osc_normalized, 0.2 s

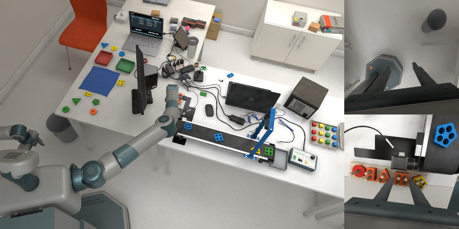R 573 -728 61, 0 0 -100, -85 52 0, 57. L 417 151 119, 0 0 -100, 90 -43 0, 78. Base. Camera -359 -486 1627, 50 -13 -86, -21 -98 3

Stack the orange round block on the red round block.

[0.017, 0.007, 0.276, -0.001, -0.001, 0.040, 0.11, 0.000, 0.000, 0.000, 0.000, 0.000, 0.000, -0.21, 0.000, 0.000, 0.000]
